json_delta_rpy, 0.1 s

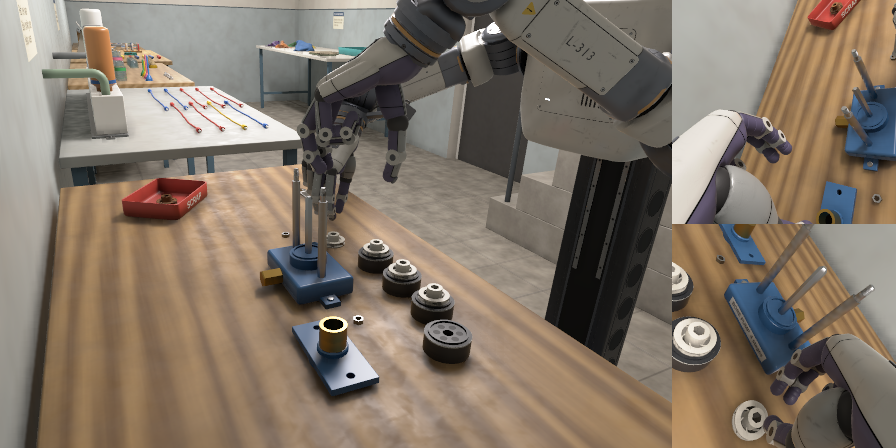R 568 -144 827, 1 1 -100, 90 44 1, 18, tips 16 32 123, 23 66 125, 6 65 125, -10 40 65, -22 39 58. L 709 111 989, 0 0 -100, -53 84 0, 64, tips 15 -7 124, 24 -86 126, 6 -86 125, -10 -40 66, -21 -39 60. Base. Camera 1021 542 1136, -51 -77 -38, -84 55 3

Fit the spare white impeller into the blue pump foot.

{"right": {"position": {"x": 0.1, "y": -0.4, "z": -11.6}, "rotation": {"roll": -0.1, "pitch": 0.0, "yaw": 1.3}, "grip": 0.28}}
